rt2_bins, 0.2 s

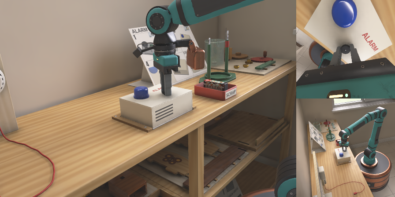R 478 23 89, 0 0 -100, 72 -70 0, 26. Camera 84 771 358, 50 -80 -33, -86 -51 -6

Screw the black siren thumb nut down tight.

0 128 128 128 129 129 121 162
